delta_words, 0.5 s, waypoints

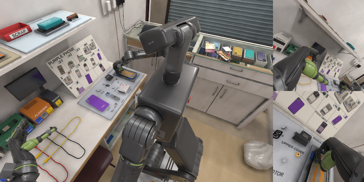R -162 758 882, -3 100 4, -85 -5 52, 0, tips 17 40 105, 20 50 106, 7 45 63, -10 42 56, -22 42 51. L -369 464 243, 19 17 97, 97 11 -21, 96, tips 15 12 123, 21 -106 124, 4 -106 125, -13 -107 122, -28 -104 102. Base. Camera 773, -1 75 66, 100 1 0

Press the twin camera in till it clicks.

R right 2 down 13 near 2 tipright 1 open 1t501506498i501495498m500500500r500501499l500500500 L right 0 tipaway 0t500500500 B500500500
